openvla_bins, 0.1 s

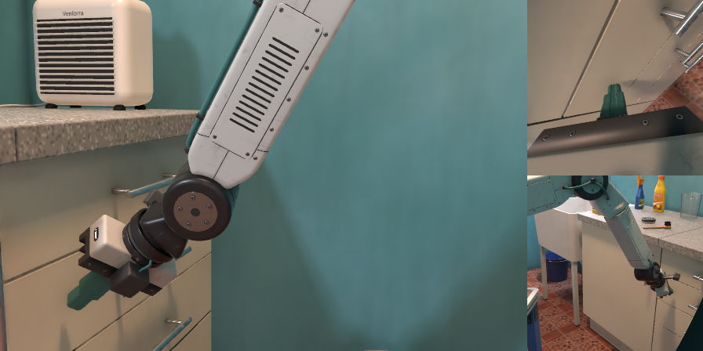R -235 156 677, -74 59 32, 63 46 62, 0. Camera 313, 1 -99 -15

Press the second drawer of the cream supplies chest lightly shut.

141 126 124 128 128 128 93
